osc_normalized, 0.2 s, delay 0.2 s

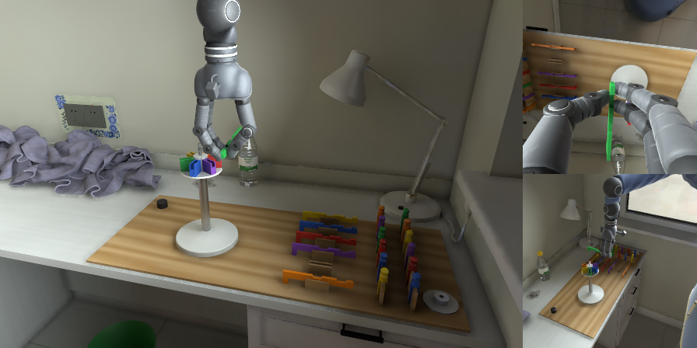R 619 -359 290, 5 1 -100, -4 100 1, 0, tips 0 -9 175, 15 13 178, -15 13 178. Base. Camera -56 -615 558, 88 24 -41, 25 -97 -1

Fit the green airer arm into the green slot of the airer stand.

[-0.005, 0.252, 0.130, 0.019, -0.008, -0.359, 1.00, 0.000, 0.000, 0.000, 0.000, 0.000, 0.000, 0.000, 0.000, 0.000, 0.000, 0.000, 0.000]
